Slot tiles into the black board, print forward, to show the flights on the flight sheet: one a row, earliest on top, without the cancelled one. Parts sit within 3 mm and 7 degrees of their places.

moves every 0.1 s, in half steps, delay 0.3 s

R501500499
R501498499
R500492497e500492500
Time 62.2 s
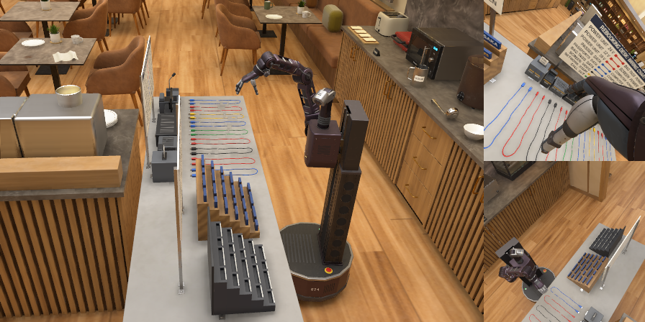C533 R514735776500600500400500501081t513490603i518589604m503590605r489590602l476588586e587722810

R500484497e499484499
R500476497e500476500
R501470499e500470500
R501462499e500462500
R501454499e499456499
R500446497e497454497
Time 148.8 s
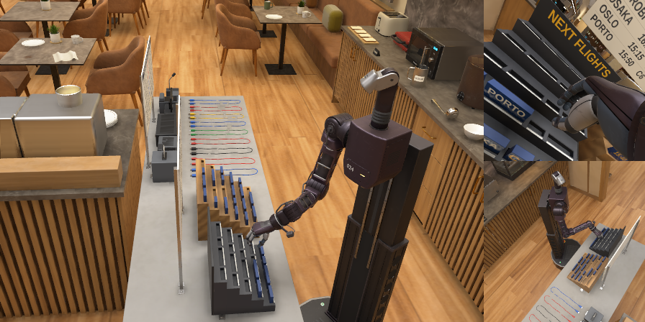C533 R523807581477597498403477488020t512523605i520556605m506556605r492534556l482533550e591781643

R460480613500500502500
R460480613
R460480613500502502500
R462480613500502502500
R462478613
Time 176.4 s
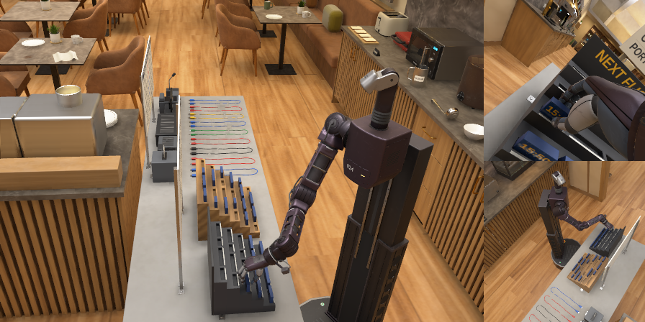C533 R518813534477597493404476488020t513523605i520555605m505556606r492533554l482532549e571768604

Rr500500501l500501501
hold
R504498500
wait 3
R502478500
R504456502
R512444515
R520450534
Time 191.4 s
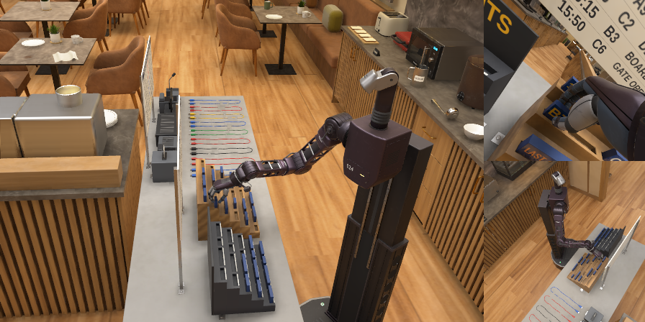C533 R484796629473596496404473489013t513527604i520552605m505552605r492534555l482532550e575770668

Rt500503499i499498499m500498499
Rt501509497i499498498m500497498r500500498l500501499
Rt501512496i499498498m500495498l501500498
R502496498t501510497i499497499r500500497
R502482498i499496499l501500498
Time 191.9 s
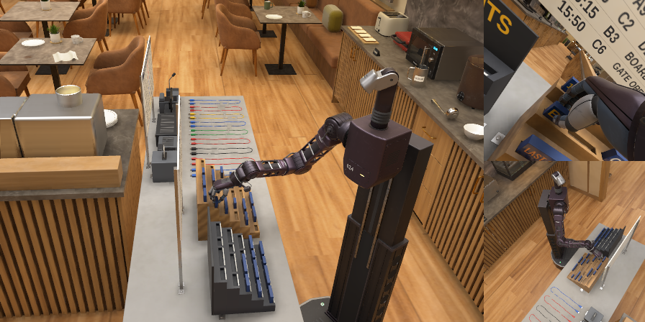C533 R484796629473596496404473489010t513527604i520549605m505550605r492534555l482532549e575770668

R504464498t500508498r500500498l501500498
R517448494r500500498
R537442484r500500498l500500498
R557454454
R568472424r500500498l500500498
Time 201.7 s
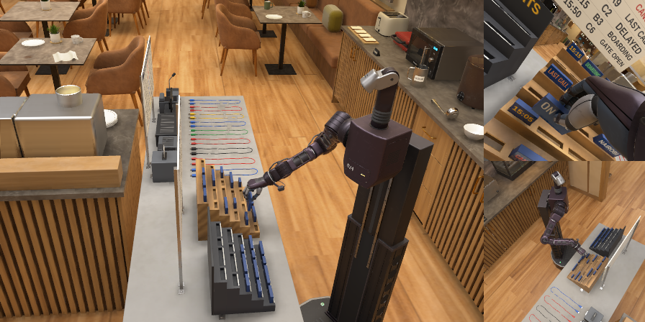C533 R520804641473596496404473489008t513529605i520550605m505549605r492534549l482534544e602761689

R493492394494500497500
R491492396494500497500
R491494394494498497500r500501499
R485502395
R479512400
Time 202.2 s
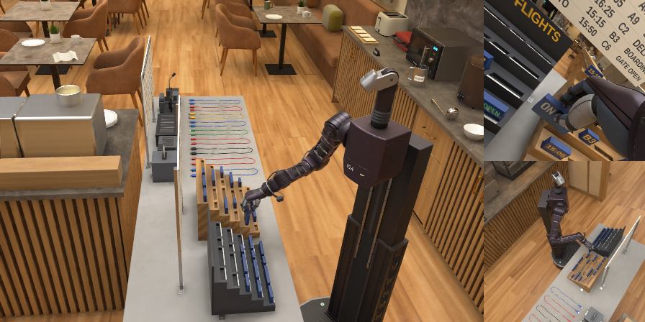C533 R517802616476597492404475491008t513529605i520550605m505549605r492535548l482535543e594773672

R475524420
R480530446
R489522475
R497510492
hold
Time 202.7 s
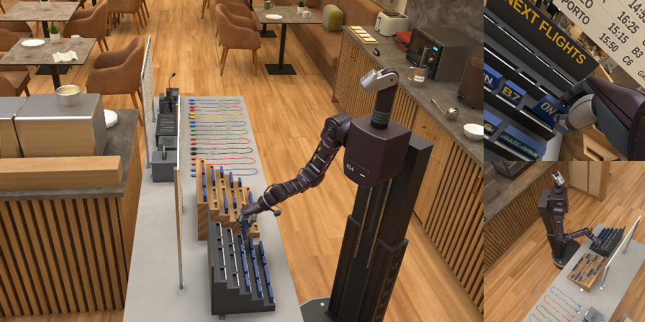C533 R513805594477597489403476490008t513529605i520550605m505549605r492535547l482535543e587779653

hold
hold
hold
hold
hold
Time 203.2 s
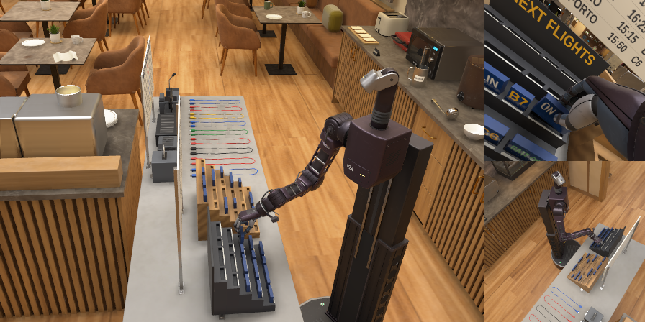C533 R512807592477597489403476490008t513529605i520550605m505549605r492535547l482535543e587779652

hold
R500504500502498498500
R498508500504496498500
R498512502
R500512502502498500500
R500512504
R500512502
R502516496508500501500
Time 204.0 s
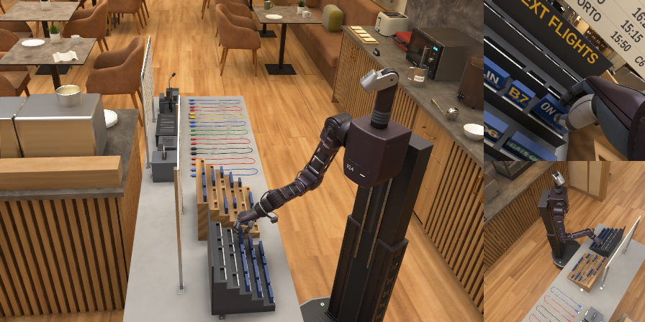C533 R511809593478597490403477488008t513529605i520550605m505549605r492535547l482535543e587779652

R503518490516500502500t500507498i500497499m500497499
R503512490516500502500t500503500i500499500m500499500
R501506494t500499500i500501500m500501500
Rt500497500i500503500m500503500
Rt500495500i500505500m500505500
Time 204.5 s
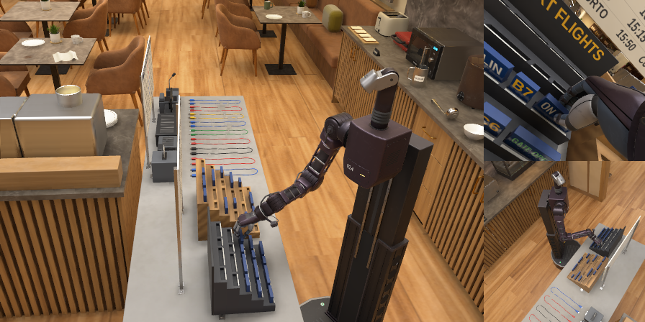C533 R511813592477597498404477486009t513528605i520550605m505549605r492535547l482535543e587779650

Rt500496500
Rm500504500r500499502l500499502
Rr500499505l500498504
Rr500499504l500499503
Rl501498503
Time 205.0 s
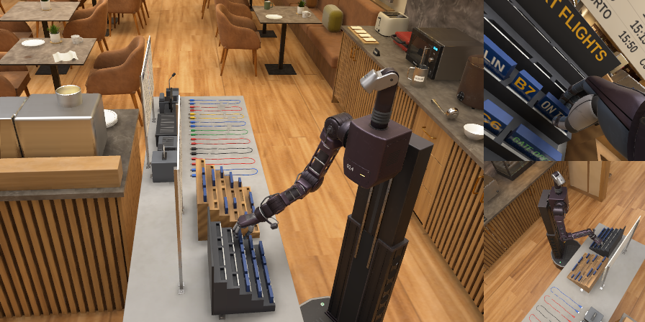C533 R511813592477597499404477486019t512523605i520555605m505555606r492535547l482535543e586779649

Rr500500502l501500504
hold
hold
R502478498r500500502l500500501e491496507
R502454500
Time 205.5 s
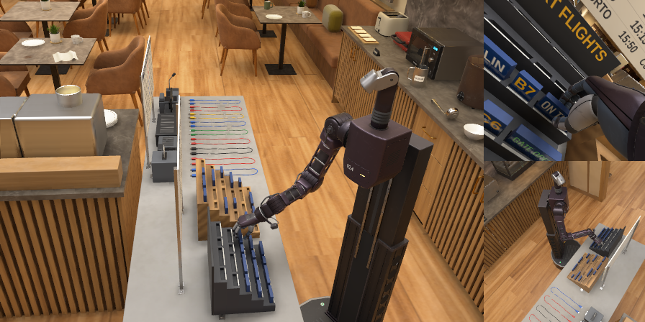C533 R511813592477597499404477486020t513523605i520555605m505556606r492534552l482533549e586779649

R501436508
R500436520r500500501
R480436542r500500501
R456438559
R434438559
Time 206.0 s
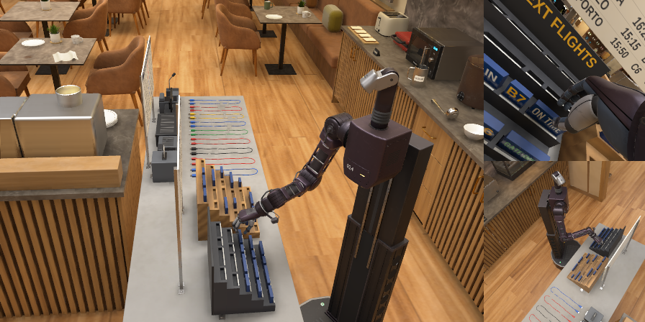C533 R511803594477597498404477486020t513523605i520555605m505556606r492534554l482533550e584778652

R423440548498502502500
R419440537498502504500e438468519
R421442534498502504500e439464516
R421442536498502504500e441462516
R421442536498502504500
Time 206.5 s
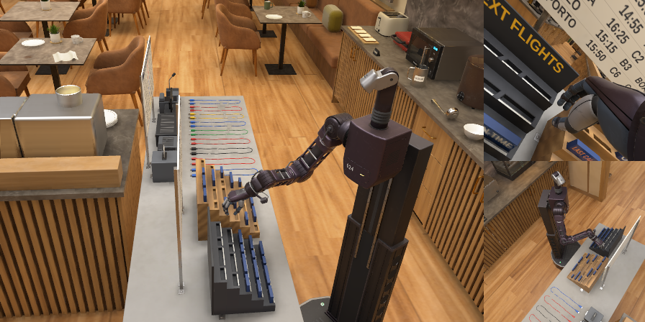C533 R496789606476597498404476487020t513523605i520555605m505556606r492534555l482533550e572772659

R421442536498502504500
R424446540498502504500
R442480564
R465518584
R486546578
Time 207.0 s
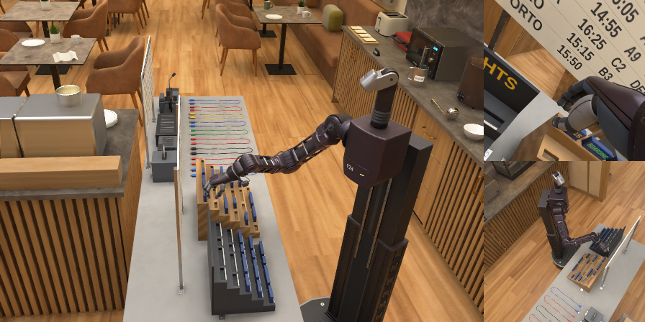C533 R477775615473596497404473488020t513523605i520555605m505556606r492534555l482533550e559763661

R495552551
R500548520
R500540504
R502524498
hold
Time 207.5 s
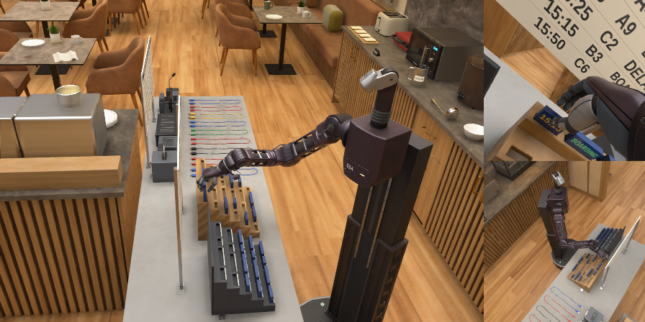C533 R472784630473596496404473489020t513523605i520555605m505556606r492534555l482533550e562762669

hold
hold
hold
hold
hold
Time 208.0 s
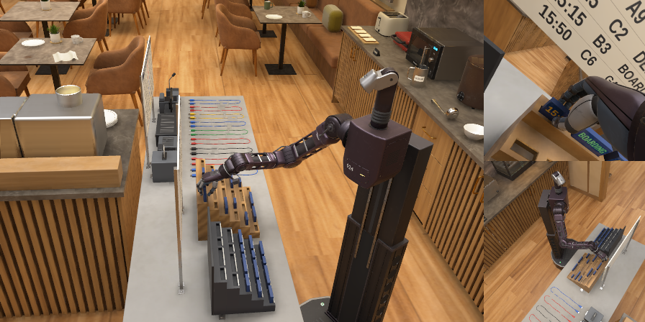C533 R472787630473596497404473489020t513523605i520555605m505556606r492534555l482533550e563762668

R502498496
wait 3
Rt500506500i500495500m500494500
hold
Rt500506500i500495500m500494500
Rt500506500i500495500m500494500
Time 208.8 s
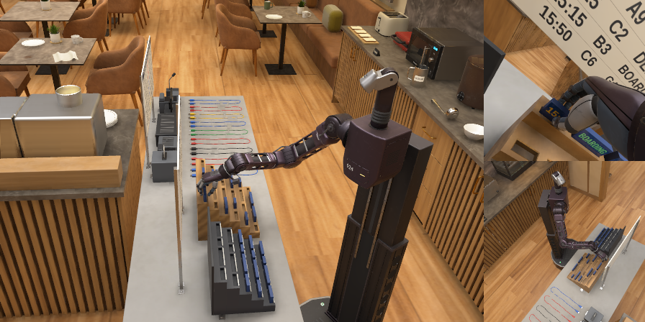C533 R472787629473596497404473489018t513524605i520554605m505555606r492534555l482533550e563763668

Rt500503499i500499500m500498499
Rt501507498i499497499m500497498
Rt501511496i499496498m500496497r500500497l500500498
hold
R502496498t501511496i499495498m500494498l501500498
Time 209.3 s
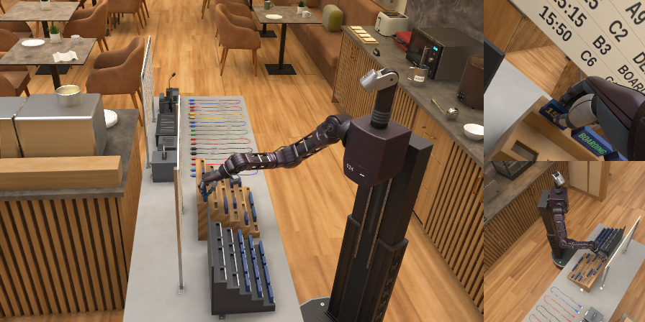C533 R472787629473596497404473489010t513528605i520550606m505550606r492534555l482533550e563762668

R502480498r500500498l501500498
R504462498r500500498
R517446492
R534440482t501511497m499495498r499500498l500500498
R549448451
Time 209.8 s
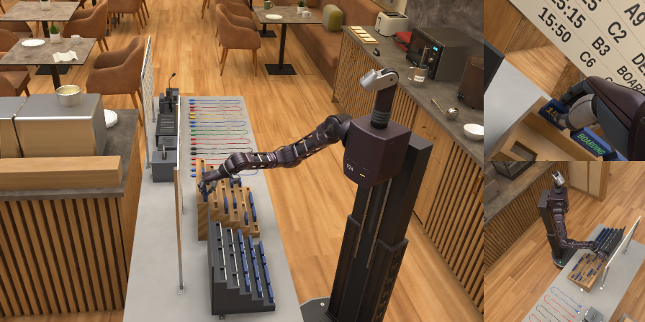C533 R472784629473596497404473489008t513529605i520550605m506549606r492534551l483533547e562762669

R558466417
R553490394498500498500r500501498l500501498
R546508387
R539518389496500496500
R539522389496498496500e502524427
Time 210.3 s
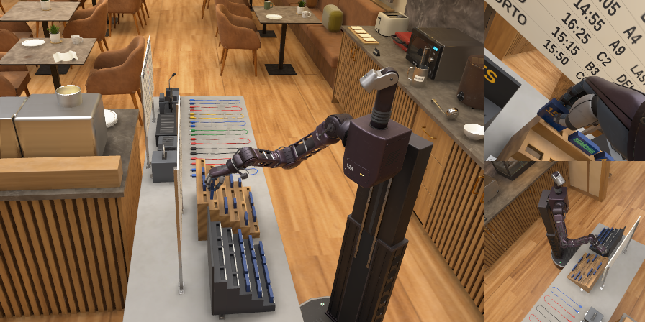C533 R482774616473596496404472489008t513529605i520550605m505549606r491534549l482533545e562764664

R539522391494498497500e504520427
R541522391r500501499l500501499e508520425
R541520389494500499500e512518420
R539520391
R539520389494500499500e523512411
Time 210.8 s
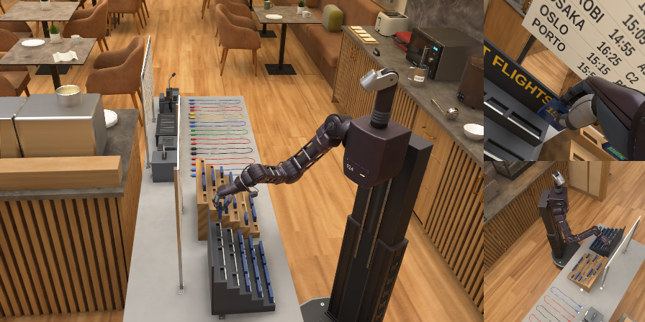C533 R491779590475597493404474490008t513529605i520550605m505549606r492535548l482534543e563770645

R541520391494500499500e527508411
R541520391
R541520391496500498500
R541522391496498498500
R539524391494498499500
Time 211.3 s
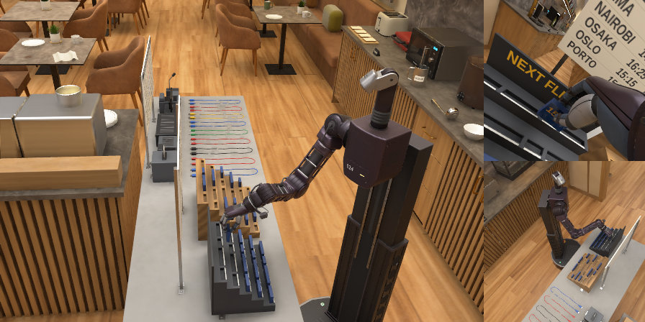C533 R500784564476597489404475491008t513529605i520550605m505549606r492536547l482535543e568773625

R531532392e505478431
R522542399e482468442
R510548425e470466461
R499548454t500511497i500496499e473474477
R496532480e485486490
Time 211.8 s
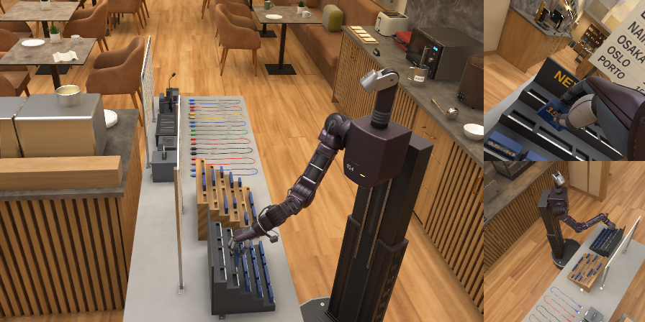C533 R508792538477596486403476491008t513529605i520550605m505549606r492536547l482535543e570768607

Re492496497
hold
hold
hold
hold
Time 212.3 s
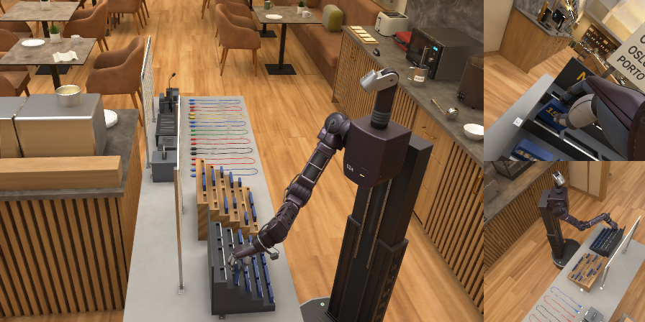C533 R507798532477596486403476491008t513529605i520550605m505549606r492536547l482535543e567765604

hold
R502500502
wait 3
R500504500502500498500
R498510502
R498512502
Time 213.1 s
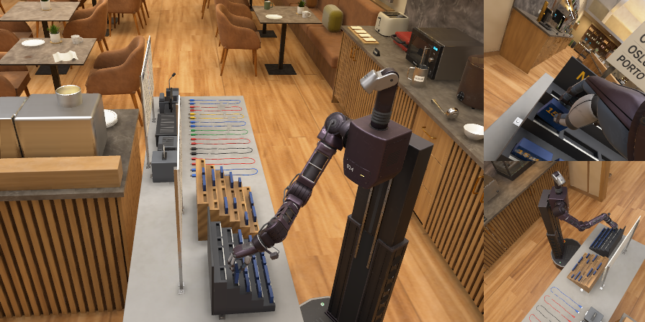C533 R507798533477596486403476491008t512529605i520550605m505549606r492536547l482535543e567765604

R500510504
R501510506
R502512504502500500500
R504516496512498501500e493486487
R504518485523498504500t500508497i499497499m500496498e487472469
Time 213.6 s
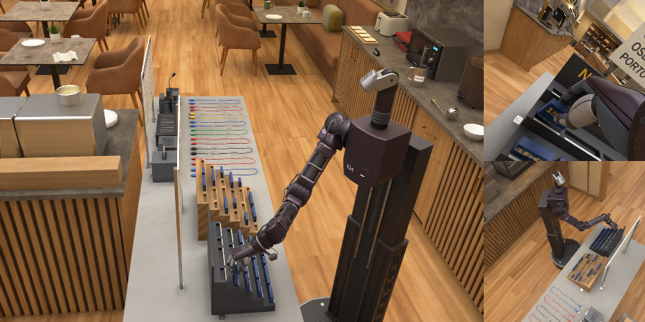C533 R507801533478597486403477491008t512529605i520550605m505549606r492536547l482535543e567765604

R503512488521500504500t500503499i500499499m500499499e487474471
Rt500499500i500501500m500501500
Rt500497500i500503500m500503500
Rt500495500i500505500m500505500
R502500500t500494500i500506500m500506500r500500503l500500502
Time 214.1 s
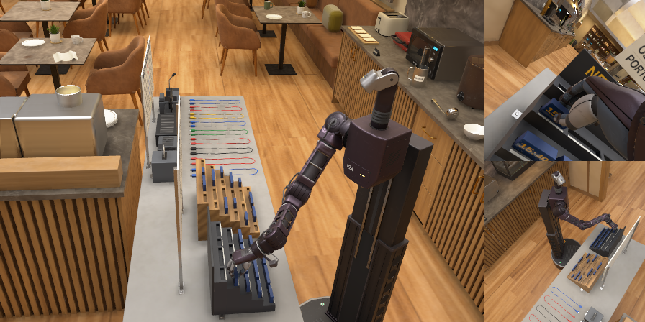C533 R507804532477597497404477488009t512528605i520550605m505550605r492536547l482535543e565761600

Rt500496500i500503500m500504500r500499503l500499502
Rt500499500m500501500r500498506l501498505
Rr500500504l500499503
Rr500500503
Rr500500502l500500501
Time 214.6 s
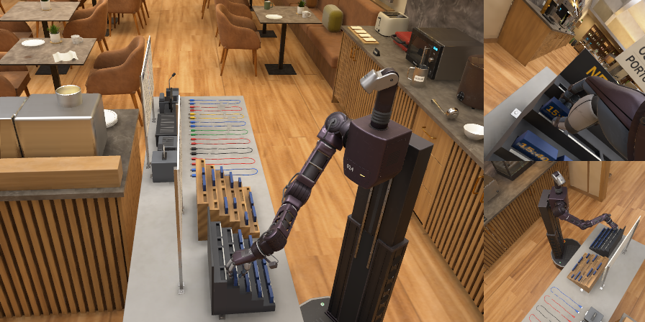C533 R507805532477597497403477488021t512522605i520556605m505556605r492535550l482534544e565761600

Rl500500501
Rr500500502
Rr500500501l500500501
R502486500l501499502
R502466500
R507450507l500500501
R514444523
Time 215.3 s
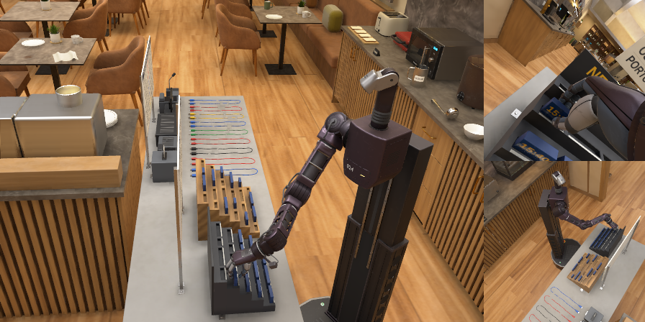C533 R507804532477597497403477488020t512523605i520556605m505556605r492534555l482533548e565761600

R513452551
R507466584e525546562
R493480609e540554572
R483486622e538550578
R475488623e517534587
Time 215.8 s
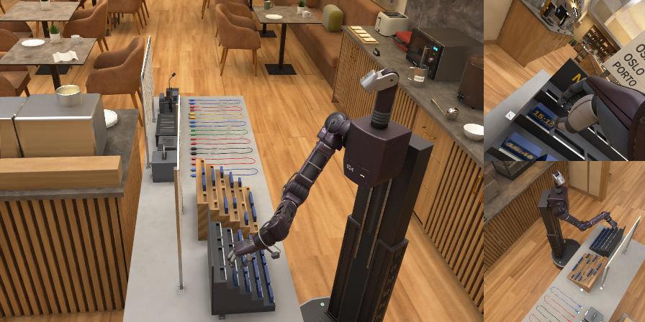C533 R508793538477597497404477488020t512523605i520556605m505556605r492534555l482533550e565766608

R473490624e504522594
R472490620e507518588
R472490620500500502500e526520572
R474490617e533518563
R476490617500502504500
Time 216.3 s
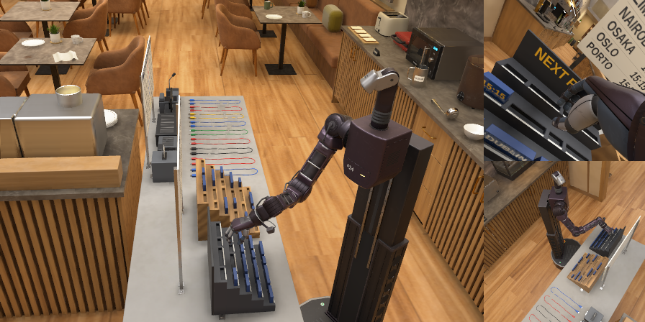C533 R503790566477597497404477488020t512523605i520556605m505556605r492534555l482533550e570774629

R474490617
R472490620
R472488620
R474488619500500502500e497472605
R474488617e497464607
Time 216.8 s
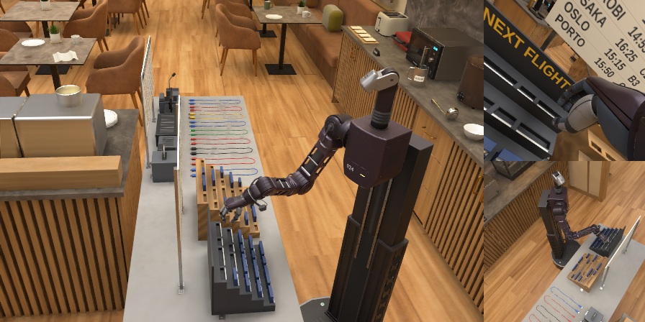C533 R497788595475597497404475488020t512523605i520556605m505556605r492534555l482533550e574775647

R474490617e503460600
R472488618500500502500
R474490617
R474490617
R474490617
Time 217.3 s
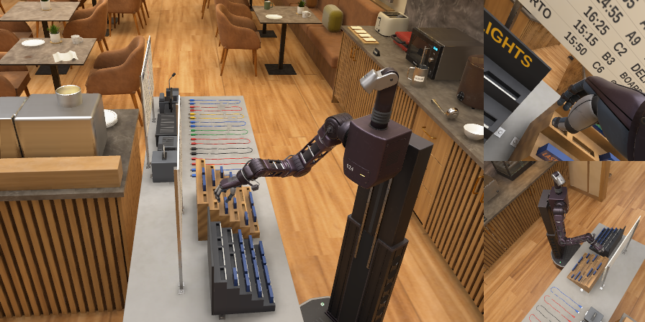C533 R490785624474597496404474488020t512523605i520556605m505556605r492534555l482533550e574768671

R472488618500502502500
R472488618
R474500615
R476520613
R480540597
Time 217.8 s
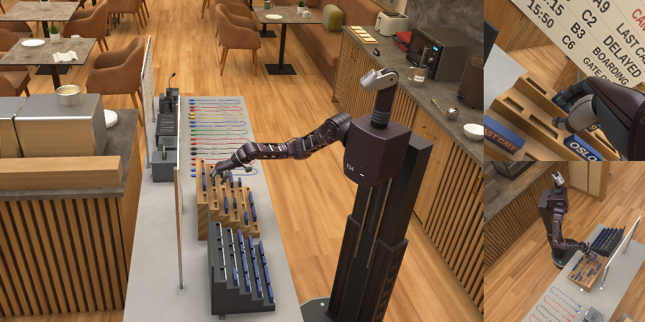C533 R483783652473596496404473488020t512523605i520556605m505556605r492534555l482533550e577757687

R489552564
R497552530
R501546508
R500530500
R502516496
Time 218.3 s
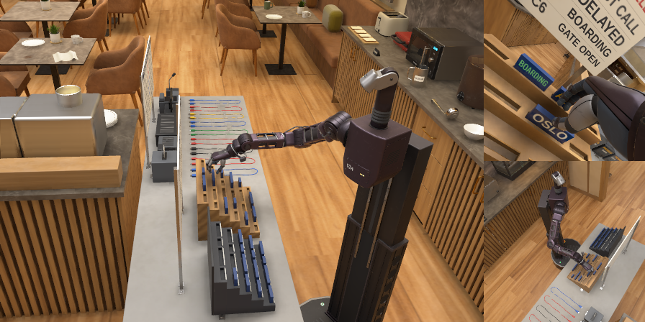C533 R478790674473596496404473489020t512523605i520556605m505556605r492534555l482533550e578752692

hold
hold
hold
hold
hold
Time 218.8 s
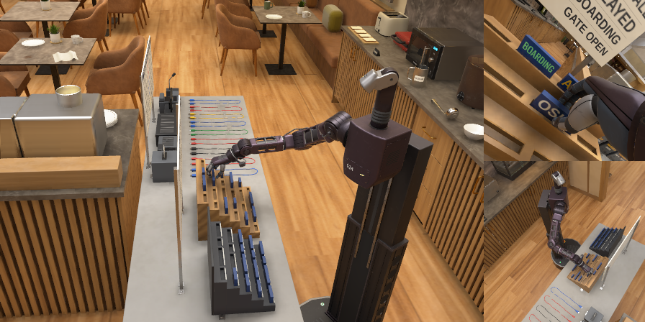C533 R478796675473596496404473489020t512523605i520556605m505556605r492534555l482533550e578753691

hold
R500498496
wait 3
Rt500507500i500496501m500495500
Ri500496501
Rt500507500i500495500m500495500
Rt500507499i500492499m500494499
Rt500501499i500493499m500499499
Rt501505498i499497499m500498499
Rt501511496i499497498m500497498r500500499l501500499
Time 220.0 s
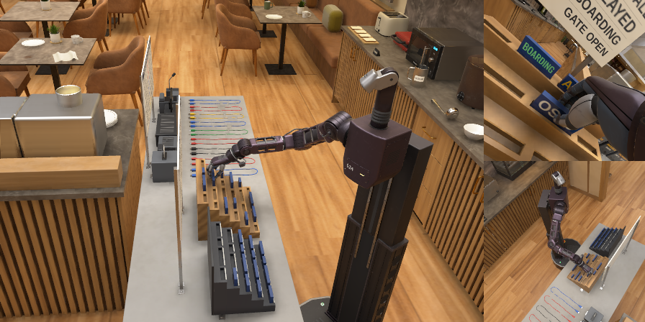C533 R478795675473596496404473489011t512528605i520552606m505551606r492534555l482533550e578753691

Rt501514496m500496499r500500497l501500498
R502490498i499496498
R500472498t501511497l501500498
R507454493i499494498m500495498r500500498l500500498
R523440488r500500498
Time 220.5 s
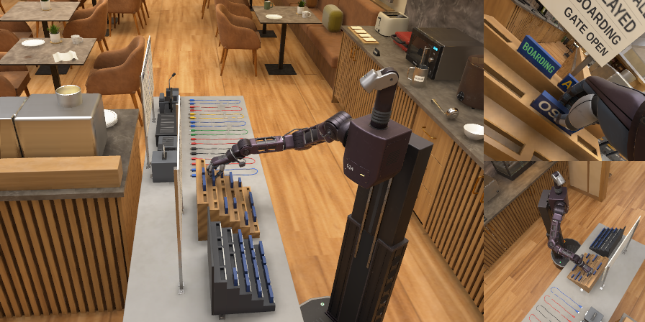C533 R478796675473596496404473489009t512529605i521550605m505551605r492534553l482533548e578753691

R538442464
R545450429r500500498l500501498
R544468399
R534488386
R526504385498500498500r500501498l500501498
